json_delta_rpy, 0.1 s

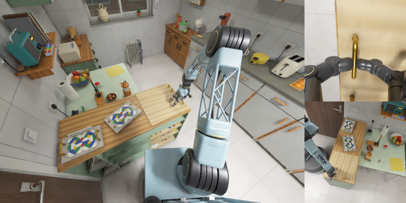R 701 -121 48, 1 0 -100, -40 91 0, 3, tips 0 -15 157, 30 109 170, 0 11 159, -30 110 169. Base. Camera 15 200 907, 62 -3 -79, -4 -100 0

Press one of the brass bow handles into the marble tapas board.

{"arm": {"position": {"x": 0.0, "y": 0.0, "z": 3.0}, "grip": 0.00, "index": {"index_x": 0.0, "index_y": 1.7, "index_z": -1.6}, "ring": {"ring_x": 0.0, "ring_y": 1.4, "ring_z": -0.8}}}
